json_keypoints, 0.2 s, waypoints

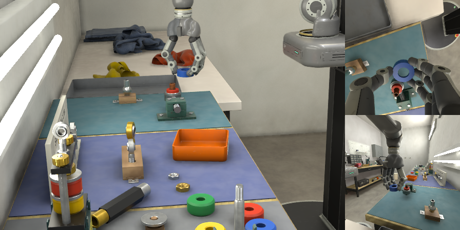R 547 41 968, 0 0 -100, -92 39 0, 50, tips 0 -35 175, 30 22 177, 0 39 178, -30 24 177. Camera 839 1960 1399, -12 -95 -29, -99 14 -3
{"arm": {"points": [547.4, 40.9, 1088.0, 579.8, 27.4, 968.0, 515.0, 54.9, 968.1], "thumb": [0.0, -35.0, 175.5], "index": [30.3, 22.4, 176.9], "middle": [0.0, 38.6, 178.3], "ring": [-30.3, 23.7, 177.4]}}

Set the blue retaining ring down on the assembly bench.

{"arm": {"points": [542.2, 30.0, 1049.9, 566.0, 17.4, 929.7, 516.4, 42.7, 930.2], "thumb": [0.0, -5.0, 164.9], "index": [30.3, 12.2, 173.7], "middle": [0.0, 15.6, 172.4], "ring": [-30.3, 10.0, 172.6]}}
